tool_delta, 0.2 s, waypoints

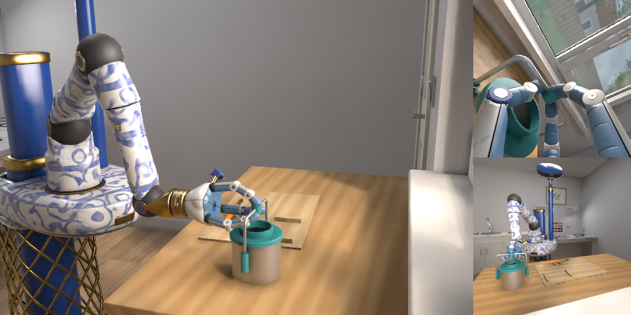R 29 350 926, 91 -7 -40, -37 -52 -77, 17, tips 0 -20 147, 8 5 145, -18 9 147. Base. Camera 496, -1 26 97, 100 2 0

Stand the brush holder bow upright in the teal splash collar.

R500500500500500500519t500490496i508503499m491502498
